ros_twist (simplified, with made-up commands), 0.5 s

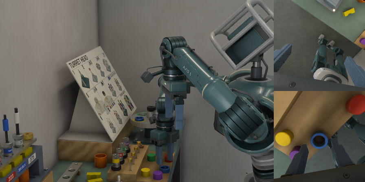R 344 4 1039, 0 1 -100, -58 -81 -1, 48. L 279 320 1293, -1 0 -100, 34 -94 0, 110. Base. Camera 152 1551 1670, 18 -96 -23, -98 -18 -1

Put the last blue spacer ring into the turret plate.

right_twist: {linear: {x: 0.002, y: 0.001, z: -0.047}, angular: {x: 0.00, y: 0.00, z: 0.00}}
right_gripper: {position: 0.048}
left_twist: {linear: {x: 0.000, y: 0.000, z: 0.000}, angular: {x: 0.00, y: 0.00, z: 0.00}}
left_gripper: {position: 0.110}
cmd_vel: {linear: {x: 0.000, y: 0.000}, angular: {z: 0.000}}
